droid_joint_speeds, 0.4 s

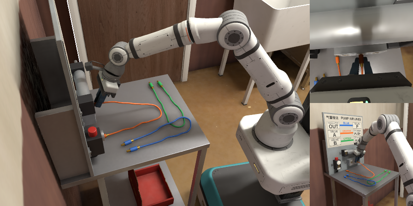R joints 16 34 79 16 42 -34, 747 -155 84, 45 6 -89, 14 -99 0, 13. Torso joints 336. Camera 696 663 840, -15 -71 -69, -98 19 1

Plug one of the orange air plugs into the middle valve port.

[-0.01, 0.03, -0.06, -0.01, 0.02, 0.02, 1.00, 0.000]
